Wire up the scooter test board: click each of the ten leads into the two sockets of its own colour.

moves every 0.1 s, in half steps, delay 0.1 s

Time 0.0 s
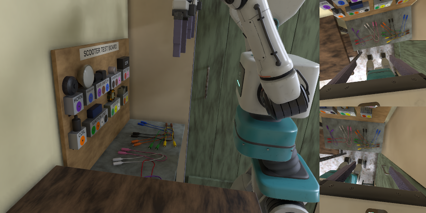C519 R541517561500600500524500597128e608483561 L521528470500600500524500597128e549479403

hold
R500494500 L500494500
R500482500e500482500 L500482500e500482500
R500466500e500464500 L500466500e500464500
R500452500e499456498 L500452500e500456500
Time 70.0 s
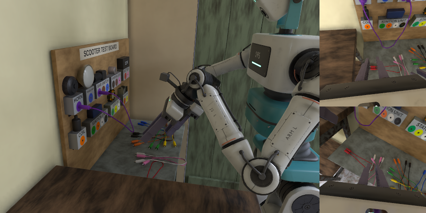C519 R511607474438579498488493599022e555563550 L491593429440579514512491599026e566589375

R460456493480530504500
R460456493482528501500e486490478
R462456495484524499500e484484479
R465460497489516498500
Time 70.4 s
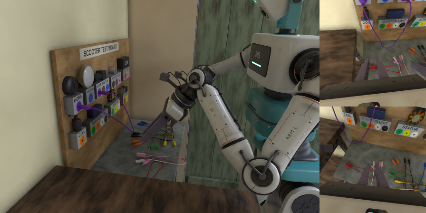C519 R502597473438578501510507599022e553561545 L491593429440578514512491599026e566589375

R473470495
R485484497
hold
hold
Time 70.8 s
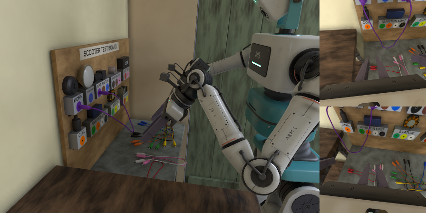C519 R499593472438579501512509599022e551559544 L491593429440579514512491599026e566589375

R500500500
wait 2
B499500496
B497500482
R500500502 L500500502 B494500464
B492500449
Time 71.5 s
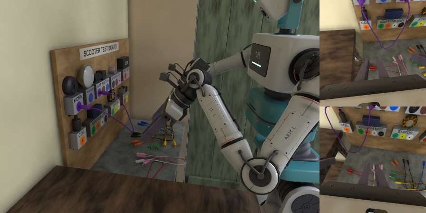C519 R500593477438579503516508598022e557559548 L491593434440579517516491598026e563589378

B491501441
R502500501 L501500502 B491501441
B491500448
R500500500500502500500 B493500460
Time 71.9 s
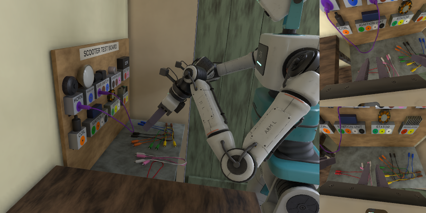C519 R509593498440578514532509594022e578560558 L493593458444579527533491594026e554589390

B497500478
R496500497500500500500 L498500496
hold
R499500498 L499500498
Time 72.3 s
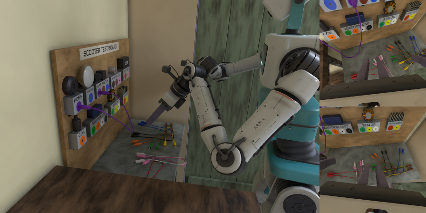C519 R513593505440578517538509592022e582560559 L494593465446579530538491592026e552589392

hold
hold
hold
R493514495500498500497
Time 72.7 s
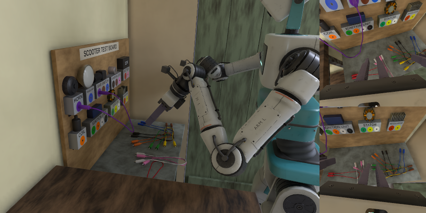C519 R513593504440578517538509592022e582560559 L494593465446579530538491592026e552589392

R486530489502496499500
R477548485503494501500
R468562480503490501500
R464574477504488500500
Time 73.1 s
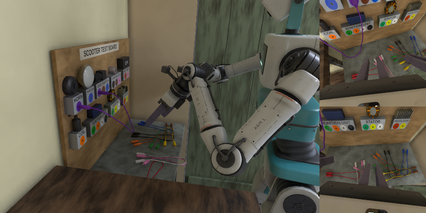C519 R508603501440578516534507594019e582563556 L494593465446579530538491592026e552589392

R461578475505486502500e497520477
R460580473505486502500e497518475
R458580474504484500500e497520470
R455580477504484500500e496520469
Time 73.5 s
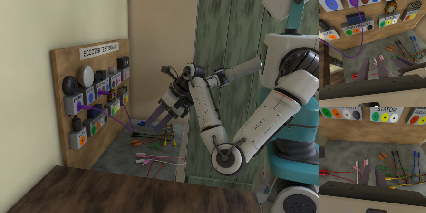C519 R499620495438578513524503597019e581568550 L494593465446579530538491592026e552589392

R453578481504486503500e494516465
R452568488504488503500
R455554495503492501500
R463540498500496500500
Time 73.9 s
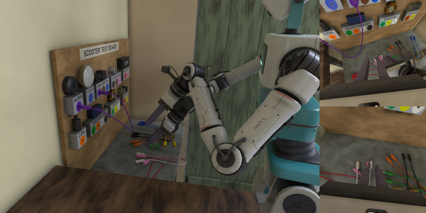C519 R488636493437577510516500599019e579571542 L494593465446578530538491592026e552589392

R473526500
R486512503
hold
hold
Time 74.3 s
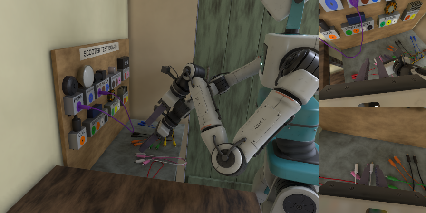C519 R485639493437577510515500599019e579571539 L494593465446579530538491592026e552589392

hold
R489500501500498500497
R476502501
R467502501500498500500
R463506503
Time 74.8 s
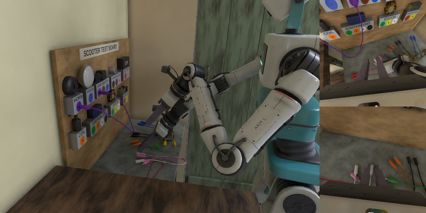C519 R481640493437577509514500599016e577570536 L494593465446579530538491592026e552589392

R472516503500498500500
R485524501
R496524500
R499518498501500502518
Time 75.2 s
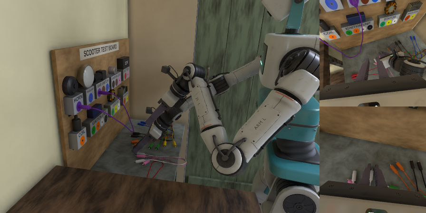C519 R476643493437577508513500599016e576571531 L494593465446579530538491592026e552589392

hold
hold
hold
hold
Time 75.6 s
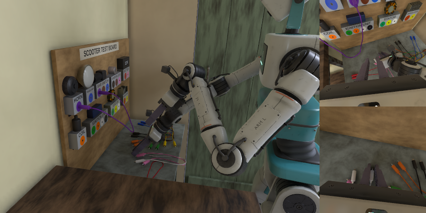C519 R476645493436576509513500599024e577571531 L494593465446578530538491592026e552589392

R502504499499500498500
R500504500499500498487
hold
hold
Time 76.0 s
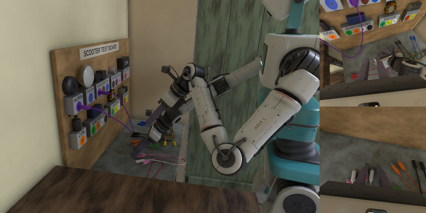C519 R476645493436577508513500599034e577571531 L494593465446578530538491592026e552589392

hold
R503500501
R511500499
R519500497
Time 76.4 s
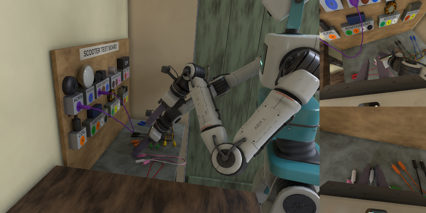C519 R476645493436577508513500599021e577572532 L494593465446579530538491592026e552589392

R523500497e505502520
R521500498e505502520
R521502497e505504515
R521504497
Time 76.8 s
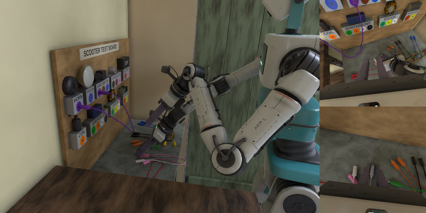C519 R481645493436577508513500599021e578572536 L494593465446579530538491592026e552589392

R513504498
hold
hold
R503504501500500500479
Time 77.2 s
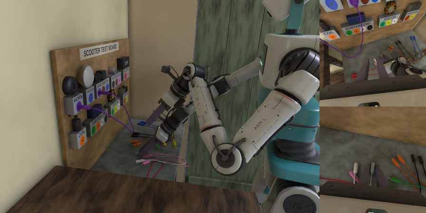C519 R483645492436576508513500599021e579573536 L494593465446578530538491592026e552589392

hold
hold
R500504500
hold
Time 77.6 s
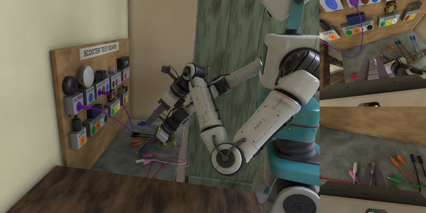C519 R483645493436576509513500599012e579573537 L494593465446578530538491592026e552589392

hold
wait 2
R500490500496500500500 L499518507500496500493
R500478504491500500500 L500538513498490501500
R500468518485500501500 L501560520496484502500
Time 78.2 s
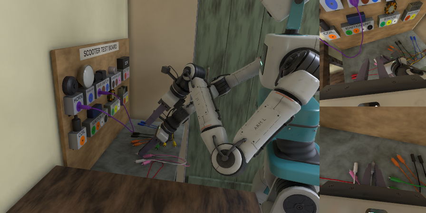C519 R484644493436576507513502599012e580573539 L494596466445579528536492593026e554591393

R503468528477500503500 L502576526496478502500
R505478538472500503500 L502586530496470504500
R507488546469500504500 L500592531496466504500
R508492547467498505500 L494596529496468504500
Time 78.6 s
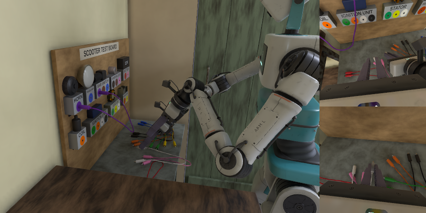C519 R484638499435575493513520597012e586572553 L494613472439578514518495598019e561596402

R509496549469498504500e542492562 L486594527495468503500
R508498547473500504500e535488552 L477586520495472503500
R506496544477500503500e529490541 L469574513497478504500
R505498538483500502500e522490531 L467552505499488503500
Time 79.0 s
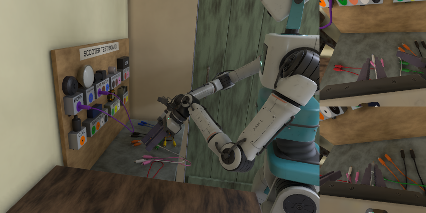C519 R486637510432570477512542590012e595571565 L490633477436577497495500600019e564598413

R504498531 L471530501
R503498519498500501500 L483514497
hold
L499500498
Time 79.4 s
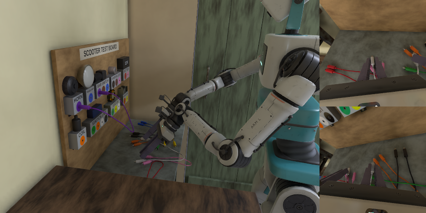C519 R487636516432568473511547588012e597569568 L486639477436576495492500600019e563597415

hold
hold
L490502498501500497500
L478508495500500496500
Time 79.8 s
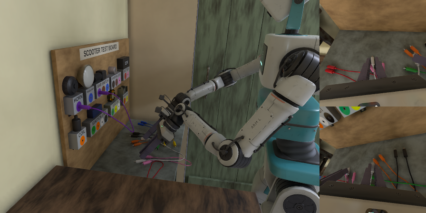C519 R487636516432568473511547588012e597569568 L485639477436577495492500600019e563597415

L476516496500500496500
L483522497500500496500
L492522497
L500518500500500500515
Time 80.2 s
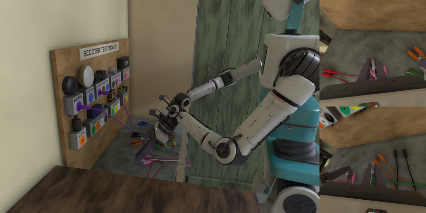C519 R487637516432568473511547588012e597569568 L481643476439579495492500600019e561596416

L503510501
hold
hold
hold
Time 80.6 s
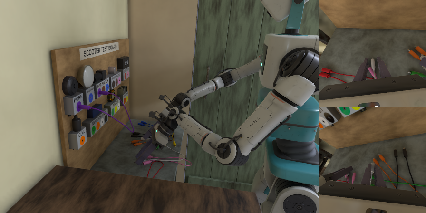C519 R487637516432568473511547588012e597569568 L481645476438579495492500600034e562596416

hold
L500500500500500500487
hold
hold
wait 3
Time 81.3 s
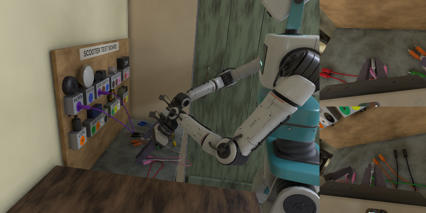C519 R487637516432568473511547588012e597569568 L481645476438579495492500600021e562596416

L502500499
L512500501
L521500501
L516500501
hold
